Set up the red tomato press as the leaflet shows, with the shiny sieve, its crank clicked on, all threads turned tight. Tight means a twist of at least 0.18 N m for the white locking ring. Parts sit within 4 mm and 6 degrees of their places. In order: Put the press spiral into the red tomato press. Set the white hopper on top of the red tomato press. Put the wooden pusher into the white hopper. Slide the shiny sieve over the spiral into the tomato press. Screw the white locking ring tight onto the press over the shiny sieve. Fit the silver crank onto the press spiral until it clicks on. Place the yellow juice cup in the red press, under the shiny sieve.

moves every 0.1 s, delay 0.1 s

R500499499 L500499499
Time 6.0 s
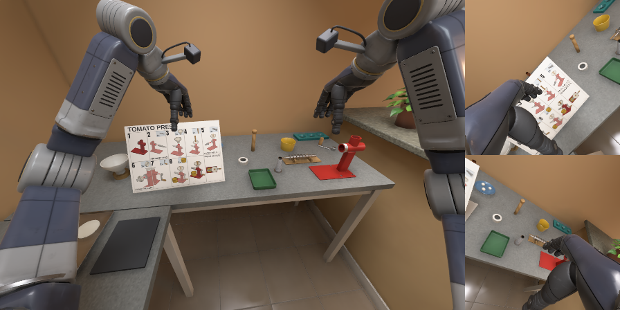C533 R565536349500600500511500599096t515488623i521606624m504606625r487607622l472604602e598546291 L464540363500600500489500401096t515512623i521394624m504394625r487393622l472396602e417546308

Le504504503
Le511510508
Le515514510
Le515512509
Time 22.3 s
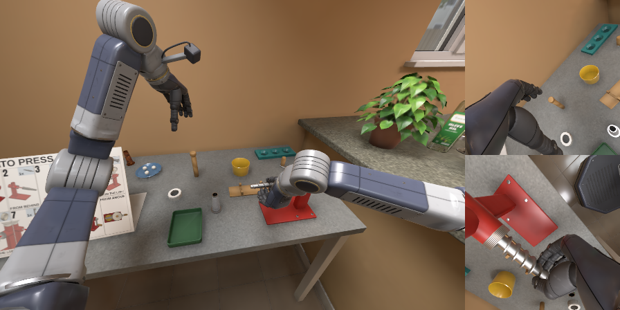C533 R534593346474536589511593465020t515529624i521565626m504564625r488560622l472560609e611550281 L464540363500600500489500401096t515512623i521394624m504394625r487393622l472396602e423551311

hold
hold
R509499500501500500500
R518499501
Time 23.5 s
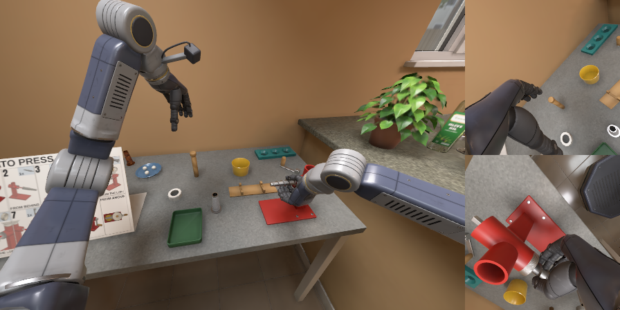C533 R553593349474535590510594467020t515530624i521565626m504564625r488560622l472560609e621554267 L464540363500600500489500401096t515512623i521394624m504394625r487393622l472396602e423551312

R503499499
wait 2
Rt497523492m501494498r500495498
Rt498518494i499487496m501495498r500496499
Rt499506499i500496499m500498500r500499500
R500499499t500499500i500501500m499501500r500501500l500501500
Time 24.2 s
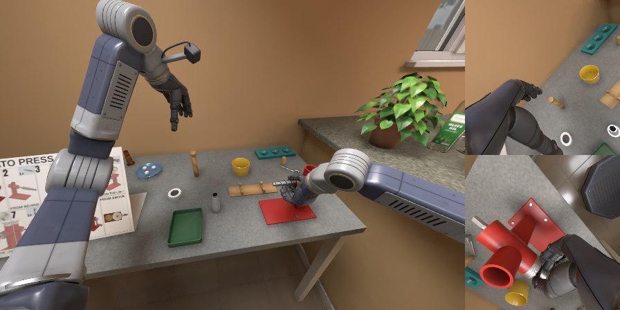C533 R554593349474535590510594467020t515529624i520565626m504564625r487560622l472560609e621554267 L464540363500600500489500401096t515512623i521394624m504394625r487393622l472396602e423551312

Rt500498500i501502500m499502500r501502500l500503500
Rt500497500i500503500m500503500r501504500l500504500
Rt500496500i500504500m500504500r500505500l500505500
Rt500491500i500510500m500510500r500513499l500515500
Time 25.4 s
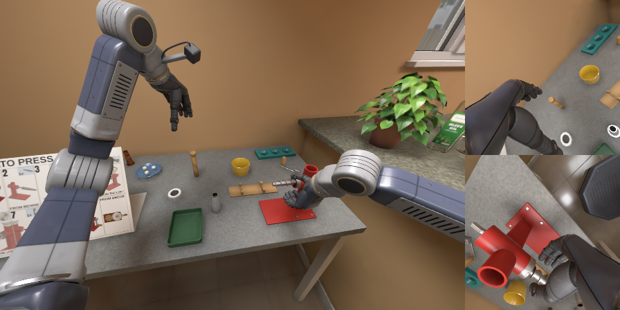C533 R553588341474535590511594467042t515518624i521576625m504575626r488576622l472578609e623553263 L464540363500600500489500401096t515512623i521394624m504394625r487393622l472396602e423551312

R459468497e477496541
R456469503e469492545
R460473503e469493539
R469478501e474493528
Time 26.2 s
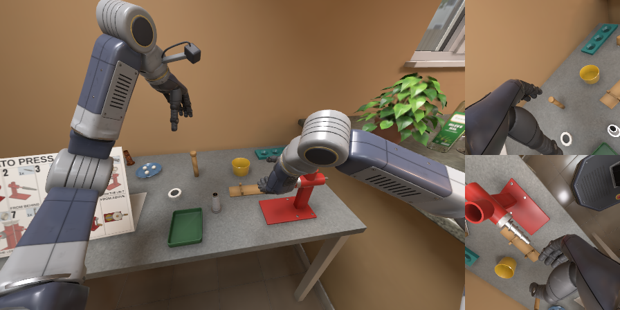C533 R530571340474535590511594467042t515518624i521576625m504575626r488576622l472578609e607548285 L464540363500600500489500401096t515512623i521394624m504394625r487393622l472396602e423551312

hold
hold
hold
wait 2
Re500505502
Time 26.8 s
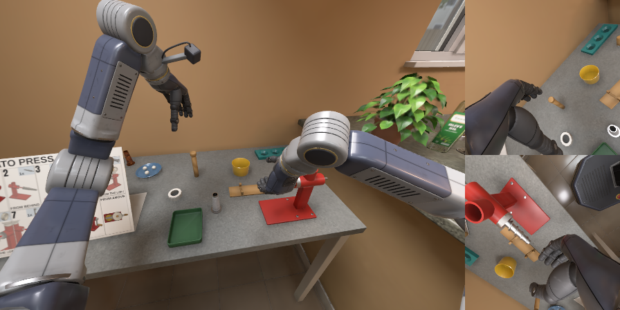C533 R531571340474535590511594467042t515518624i521576625m504575626r488576622l472578609e607548284 L464540363500600500489500401096t515512623i521394624m504394625r487393622l472396602e423551312

Re497512506
hold
hold
hold
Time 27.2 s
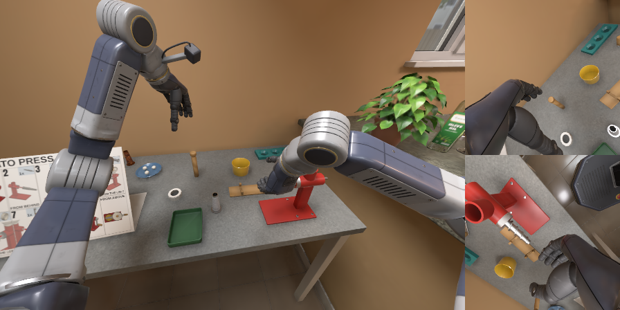C533 R531571340474535590511594467042t515518624i521576625m504575626r488576622l472578609e606551286 L464540363500600500489500401096t515512623i521394624m504394625r487393622l472396602e423551312

hold
B502506505
B505517514
B508531525
B511544535
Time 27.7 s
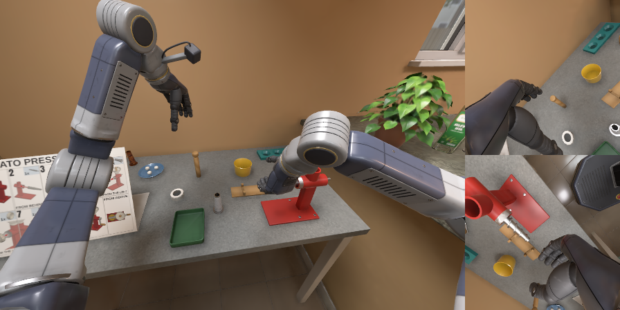C532 R530571341474535590510594467042t515518624i521576625m504575626r488576622l472578609e601551289 L463539363499600500489500401096t515512623i521394624m504394625r487393622l472396602e417551312

B513553542
B514557546
B514557546
B513553543
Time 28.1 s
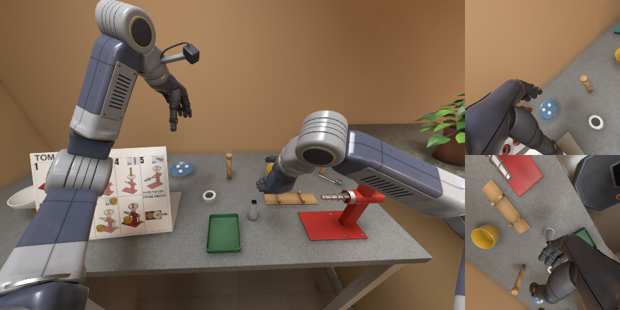C533 R530571340474535590511594466042t515518624i521576625m504575626r488576622l472578609e603551288 L463540363500600500490500401096t515512623i521394624m504394625r487393622l472396602e419551311

B511546536
B508535528
B505521517
hold
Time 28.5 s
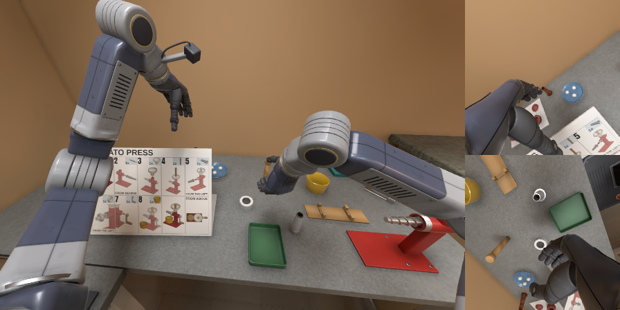C533 R531571340474535590511594466042t515518624i521576625m504575626r488576622l472578609e609551285 L464540363501600500489500401096t515512623i521394624m504394625r487393622l472396602e426551311

hold
hold
hold
hold
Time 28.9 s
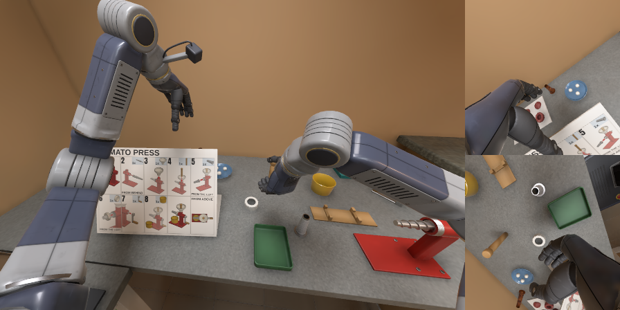C532 R530571341474535590510594467042t515518624i521576625m504575626r488576622l472578609e605551286 L464540363499600500489500401096t515512623i521394624m504394625r487393622l472396602e422551312

hold
hold
hold
R512492486 L484499499e482496491
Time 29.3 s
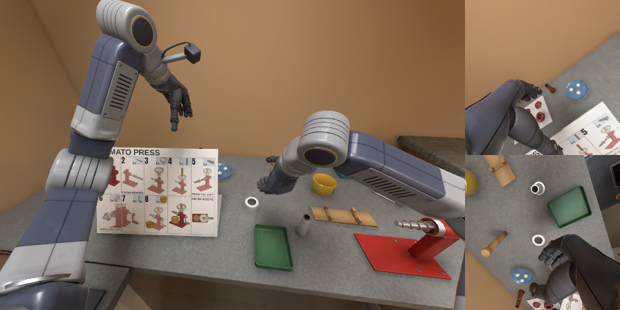C533 R531571340474535590511594467042t515518624i521576625m504575626r488576622l472578609e607551286 L464540363500600500489500401096t515512623i521394624m504394625r487393622l472396602e423551311

R521483474 L463499500e465492481
R525478466 L449499500e464496479
R527477463e517506481 L446499500501499500500
R529477463e515511485 L446500501e479509487
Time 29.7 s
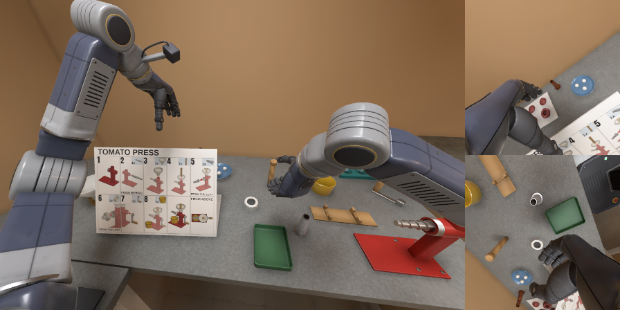C532 R541562328474535590511594467042t515518624i521576625m504575626r488576622l472578609e614551278 L445540364500600500490500401096t515512623i521394624m504394625r487393622l472396602e409550304

R529478465e512511487 L447500502e485509491
R526480469e510507488 L447500502501500500500e488509492
R521483474e506506493 L446500501e490507493
R512490484e502505498 L445501500501499500500e490504493
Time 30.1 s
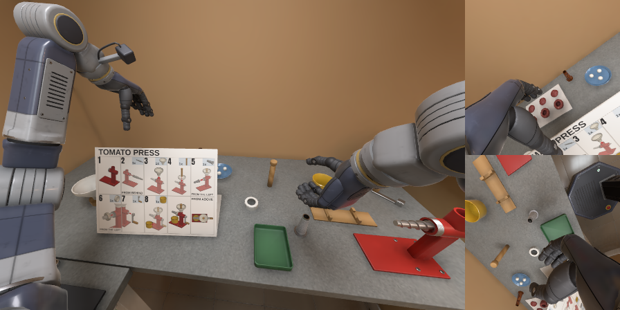C533 R552554314474535590511594467042t515518624i521576625m504575626r488576622l472578609e618555272 L421540365500600501490501401096t515512623i521394624m504394625r487393622l472396602e403553300

Re500503501 L446504500e490503492
L447510501
L449516500
L452522499501499501500
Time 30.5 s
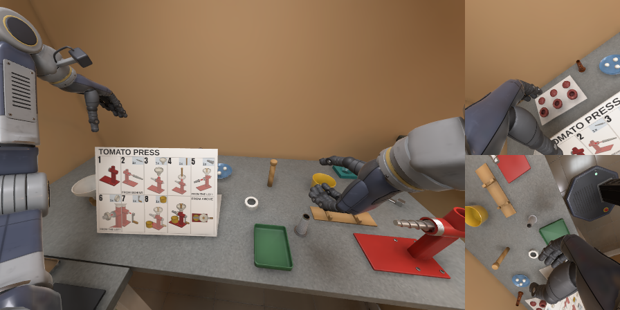C533 R553553313474535590511594467042t515518624i521576625m504575626r488576622l472578609e618555272 L400543366501600502491502400096t515512623i521394624m504394625r487393622l472396602e398555295

L456528498
L461534498
L465539498501499500500
L470542498
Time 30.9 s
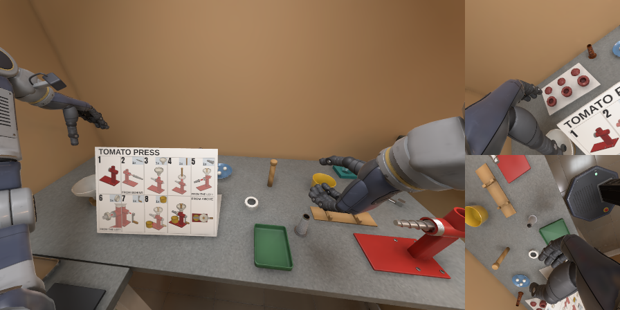C532 R553553313474535590511594467042t515518624i521576625m504575626r488576622l472578609e618555273 L382557366500600502492502400096t515512623i521394624m504394625r487393622l472396602e393565290

L473545497
L476547497501500500500e495532486
L477548497e496530486
L478547497501499501500e498528488
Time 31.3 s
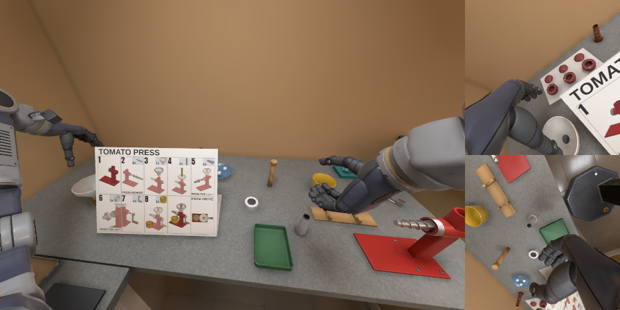C533 R553553313474535590511594467042t515518624i521576625m504575626r488576622l472578609e619555273 L370577365501600504492504400096t515512623i521394624m504394625r487393622l472396602e390578285

L480546497
L485540497
L491533498
L496518499
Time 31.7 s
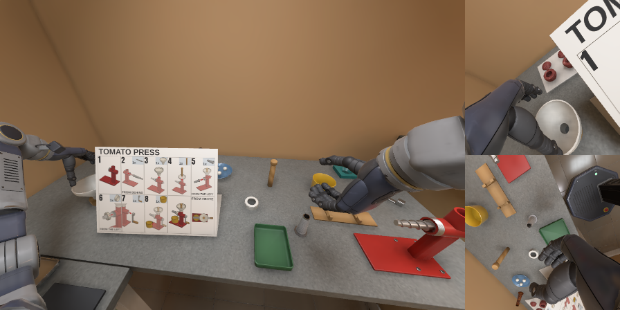C532 R553553313474535590511594467042t515518624i521576625m504575626r488576622l472578609e619555273 L361598364500600504493504400096t515512623i521394624m504394625r487393622l472396602e391588281

L500505499
hold
hold
hold
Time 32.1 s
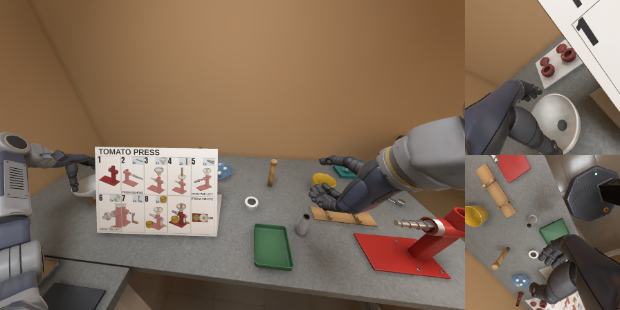C532 R553553313474535590511594467042t515518624i521576625m504575626r488576622l472578609e618555273 L361599365500600504493504400096t515512623i521394624m504394625r487393622l472396602e391589281

hold
L501498498
hold
L501498498
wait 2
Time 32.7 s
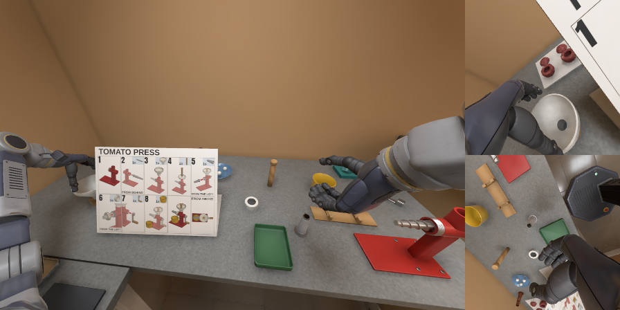C532 R553553313474535590511594467042t515518624i521576625m504575626r488576622l472578609e618555273 L361599364500600504493504400096t515512623i521394624m504394625r487393622l472396602e391589281

hold
Lt500503499i500496498m500498499
Lt500511495i500486493m500492496r500495498l500498499
Lt500518489i500481488m500485491r500487492l499493495
Lt500520485i500480486m500484489r500484489l498485488
Li500487488m500485488r500485488l498484485
Lt500507493m500490491r500491493l499488489
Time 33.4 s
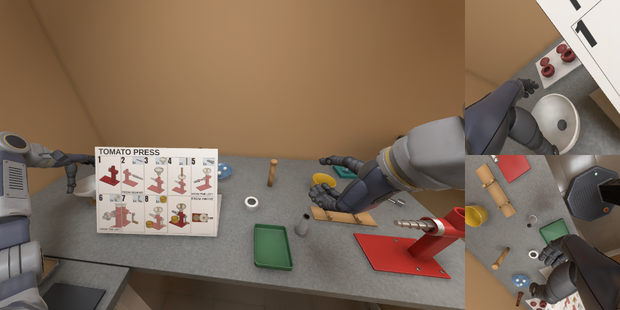C532 R553553313474535590511594467042t515518624i521576625m504575626r488576622l472578609e618555273 L361599364500600504493504400096t515532611i521375612m504378615r487379613l471386595e391589281

Lr500492494
Lr500495496l499496495
L501500499t500497503i500505504m500504504r500504503l501502502
L500509500t500496505
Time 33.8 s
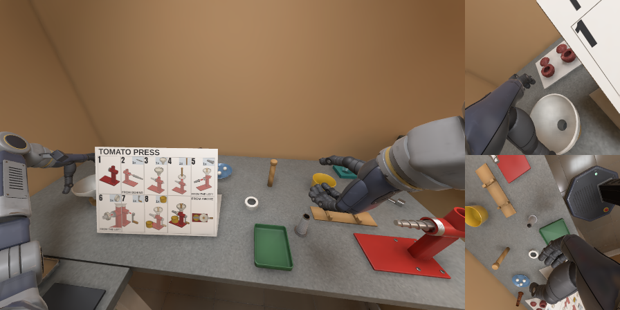C532 R553553313474535590511594467042t515518624i521576625m504575626r488576622l472578609e618555273 L361599364500600504493504400096t515536606i521371608m504370608r487370605l470377586e391589281

L499519501500500499500t500496504i500505504m500505504
L499522501t500496503i500501501m500501501
L500518500t500497501i500501501m500501500
L501510499t500499500i500501501m500502501
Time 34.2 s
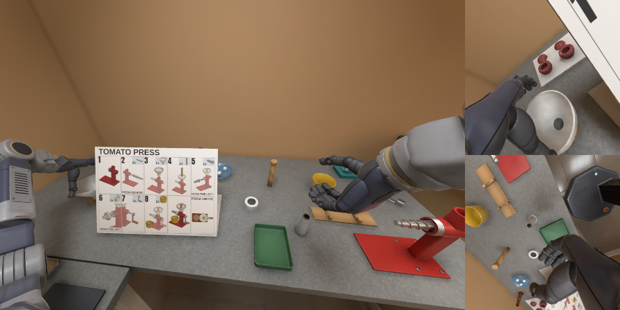C533 R553553313474535590511594467042t515518624i521576625m504575626r488576622l472578609e619555273 L361607365501600504493504400096t515531611i521376612m504375613r487376610l471380589e393593280

Lm500501501
Lt500496503i500503502m500501501
Lt500500501i500503503m500502503r500502502l500501502
Lt500494505i500511508m500511508r500511508l501509508
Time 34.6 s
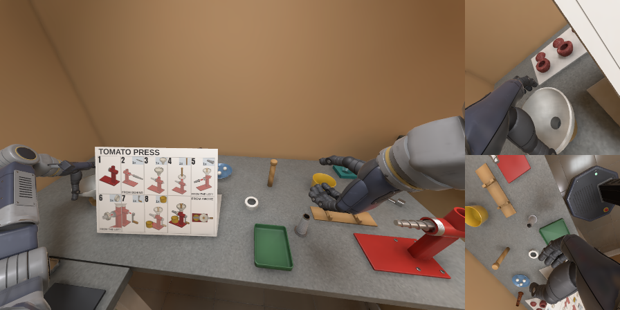C532 R553553313474535590511594467042t515518624i521576625m504575626r488576622l472578609e618555273 L361608365501600504493504400096t515529613i521378614m504376614r487376610l471380589e393593280

Lt500491506i500512508m500512508r500511508l501510509
Lt500490506i500514508m500513508r500512508l501512509
Lt500494503i500507504m500512505r500511505l500508506
Lt500502499i500504501m500499499r500505503l500503502
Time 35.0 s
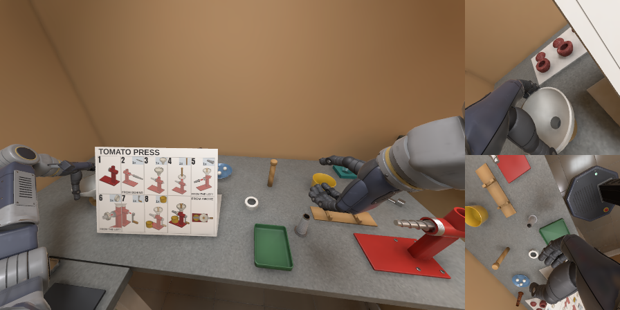C532 R553553313474535590511594467042t515518624i521576625m504575626r488576622l472578609e618555273 L361608365501600504493504400096t515522618i521387621m504390623r488389620l473394601e393593280

Lt500501499i500507502m500497498
Lt500494502i500507502m500497498
L500500499500500500500t500491503i500504501
Lt500486504i499509503m500506502r500505500l500503502
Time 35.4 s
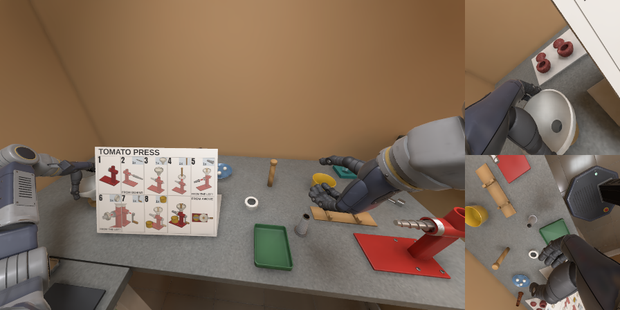C532 R553553313474535590511594467042t515518624i521576625m504575626r488576622l472578609e618555273 L361608365501600505493505400096t515522618i521391623m504390622r488392622l472395602e392593280

L501501499t500488504i499510504l500504502
L501501499i499511504r500504500
L501499499t499492502m500502501r500502501
L501491499
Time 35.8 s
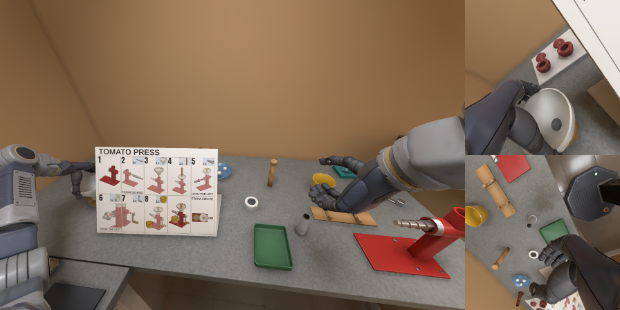C532 R553553313474535590511594467042t515518624i521576625m504575626r488576622l472578609e618555273 L361608365501600505493505400096t517518620i521389622m504393624r487396621l472399604e392593280

L500482499
L500475499t498494501i499513504
L501476499
L502484499
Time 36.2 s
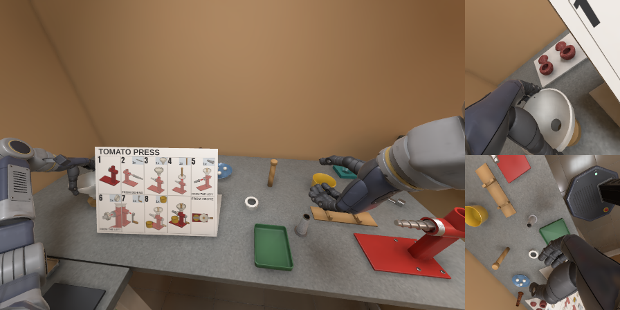C533 R553553313474535590511594467042t515518624i521576625m504575626r488576622l472578609e619555273 L361601365501600504493504400096t516517620i521390623m504393624r487396622l472399604e391588281

hold
Lt497494502m501503501
hold
L499497497
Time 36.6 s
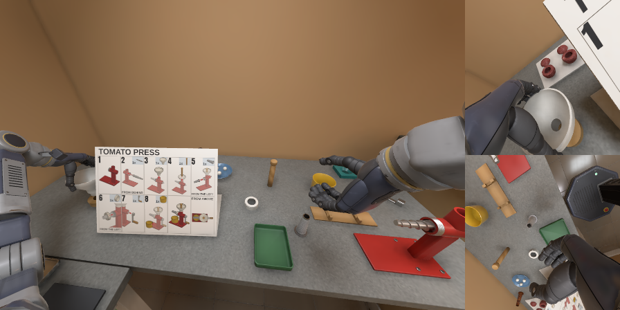C533 R553553313474535590511594467042t515518624i521576625m504575626r488576622l472578609e619555273 L361598365501600504493504400096t515518620i522391623m504393625r487396622l472399604e391588282

L493490487
L486482475
L480477466e487489483
L478477462
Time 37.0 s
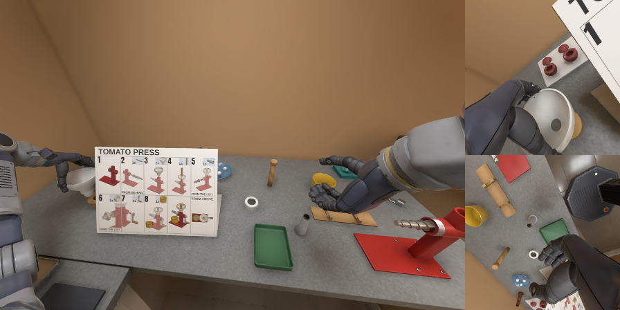C533 R553553313474535590511594467042t515518624i521576625m504575626r488576622l472578609e619555272 L355592356501600505493505400096t515518620i522391623m504393625r487396622l472399604e388585277

L476479460t499494501i498511503r501503501
L476481460
L476483460
L475486459
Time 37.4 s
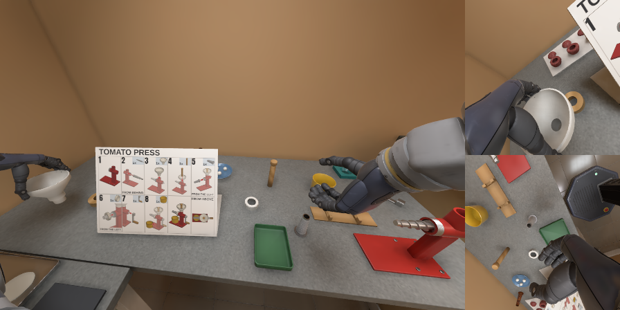C532 R553553313474535590511594467042t515518624i521576625m504575626r488576622l472578609e619555273 L346585341501600505493505400096t515518619i521391623m504393625r487396622l472399604e383581269

L475489458
L475492458
L478495463
L482497470
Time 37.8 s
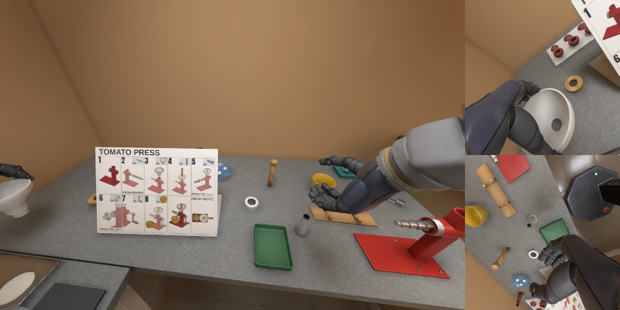C532 R553553313474535590511594467042t515518624i521576625m504575626r488576622l472578609e619555273 L334581324501600505493505400096t515518619i521391623m504394625r487396622l472399604e380576261

R502500499 L491498483
L498498494
hold
L501499499
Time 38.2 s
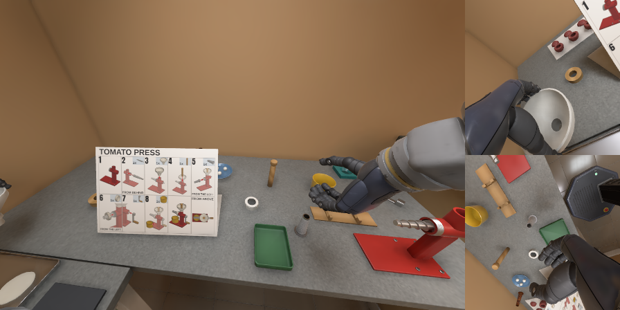C532 R553553313474535590511594467042t515518624i521576625m504575626r488576622l472578609e619556273 L331581318501600505493505400096t515518619i521391623m504394625r487396622l472399604e379575260

hold
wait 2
Lt499495501i498509503r501503501
L501499499
hold
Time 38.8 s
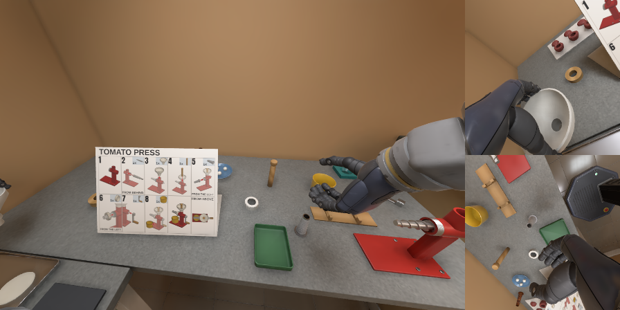C532 R553553313474535590511594467042t515518624i521576625m504575626r488576622l472578609e619555273 L331581318501600504493504400096t515518619i521391623m504394625r487396623l472399604e379575259

hold
R501499499
R501497499 L501496498
R501492499e500492501 L501491498e499492497
R501486498e500486500 L501485499e499485497
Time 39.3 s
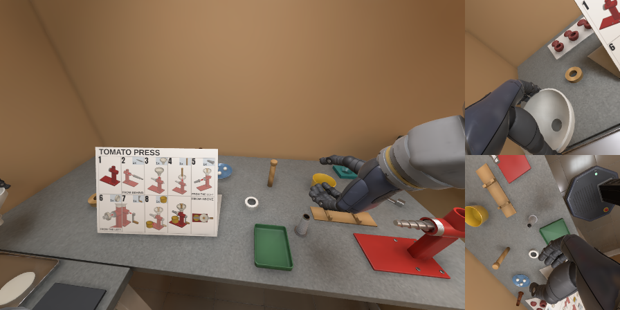C533 R553553313474535590511594467042t515518624i521576625m504575626r488576622l472578609e619555273 L331581318501600504493504400096t515518619i521391623m504394625r487396623l472399604e379574259

R501481498e500482501 L501479499e500481500
R501477498e499479501 L501476499e500478501
R501478499e499480501 L501477499e500479501
R501482499e500483501 L501482499e500484501
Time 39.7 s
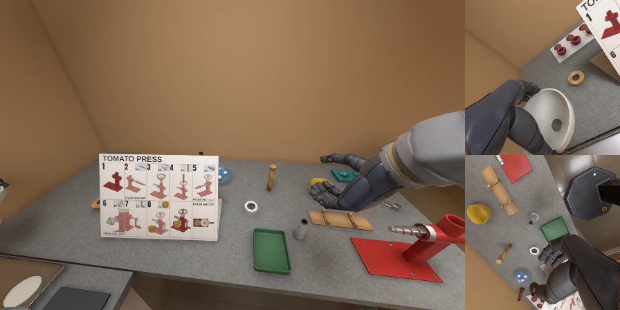C532 R553551313474535590511594466042t515518624i521576625m504575626r488576622l472578609e618554273 L331579318501600504493504400096t515518619i521391623m504394625r487396623l472399604e378573259

R501484499e500484501 L501483499e500485501
R501484499e500484501 L501483499e500484500
R501483498e500484500 L501482498e501483500
R501483498e500483500 L501482498e500483500
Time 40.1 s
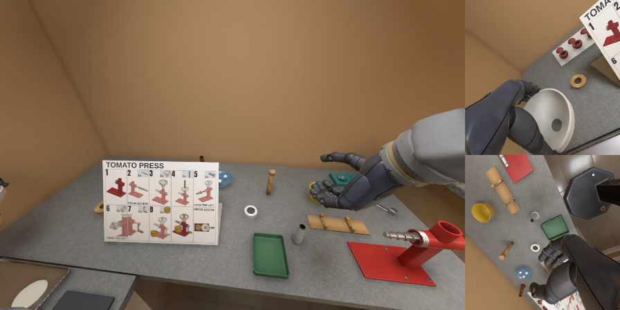C532 R553551313474535590511594467042t515518624i521576625m504575626r488576622l472578609e618554273 L331579318501600504493504400096t515518619i521391623m504394625r487396623l472399604e379573259

R502482499e500483500 L502481499e500483501
R502483499e500484500 L501482499e501483500
R501482499e500482500 L501481499e500482500
R501483498e500483500 L501482498e500483500
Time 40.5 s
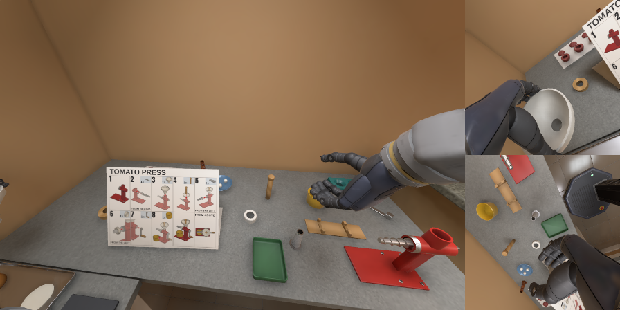C532 R553551313474535590511594467042t515518624i521576625m504575626r488576622l472578609e618554273 L331579318501600504493504400096t515518619i521391623m504394625r487396623l472399604e379573259

R501483498e500483501 L501482498e500483501
R501481498e500481501 L501480499t498496501i498508503r501502500e500481501
R501480499e500480501 L501478499e500480501
R501481499e500482500 L501480499e501481501
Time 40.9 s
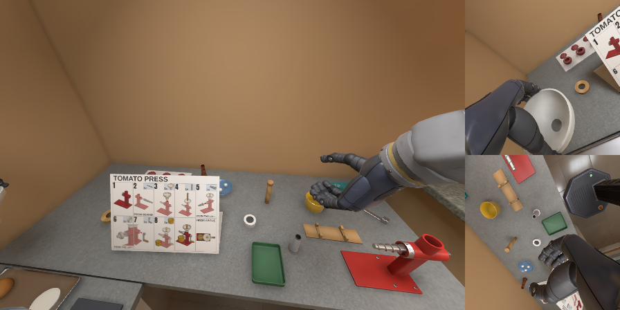C532 R553551313474535590511594467042t515518624i521576625m504575626r488576622l472578609e618554273 L331579318501600504493504400096t515519619i521391623m504394625r487397622l472399604e379573259

R501482499e500482500 L502481499e500482500
R501481498e500482500 L502480499e501482500
R502481498e500482500 L501480498e500481500
R502481498e500482500 L501480498e500481500
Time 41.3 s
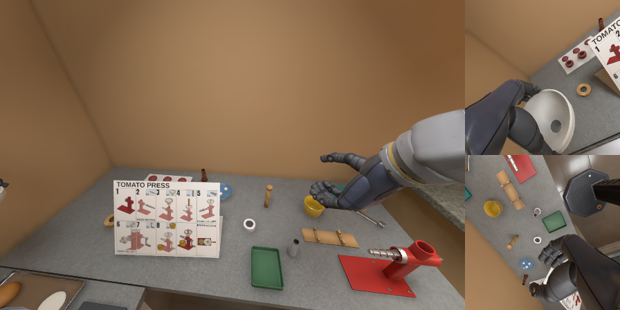C532 R553551313474535590511594467042t515518624i521576625m504575626r488576622l472578609e618555273 L331579318501600504493504400096t515519619i520391623m504394625r488397622l472399604e379574259

R501482499e500482500 L501481498e500482500
R501484499e500484500 L501483499e501484501
R501488498e501487500 L501487499e501487500
R501494498e501493500 L501493499
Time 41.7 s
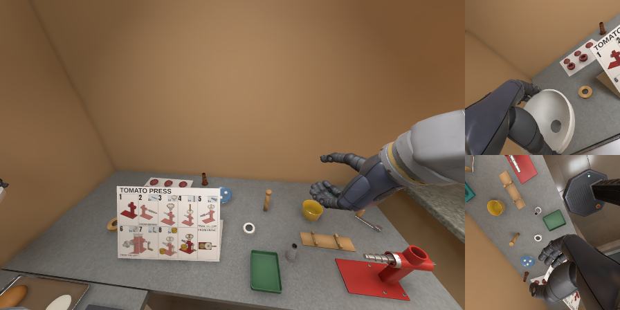C532 R553552313474535590511594467042t515518624i521576625m504575626r488576622l472578609e619555273 L331580318501600504493504400096t515519619i520391623m504394625r488397622l472399604e379574259

hold
hold
hold
hold
hold
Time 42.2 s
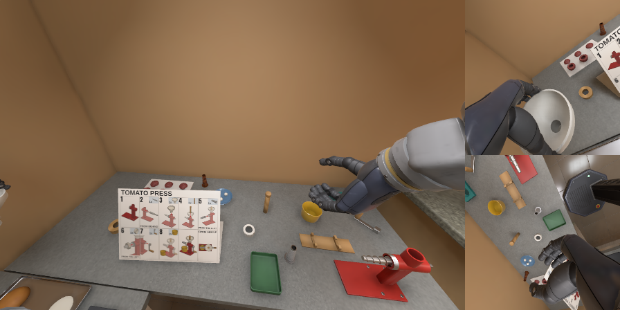C532 R553553313474535590511594467042t515518624i521576625m504575626r488576622l472578609e619555273 L331581318501600504493504400096t515519619i520391623m504394625r488397622l472399604e379575259

Lt499495502i500507503m500502500r501502501 B499496497
B496486489
B492472478
B488459468
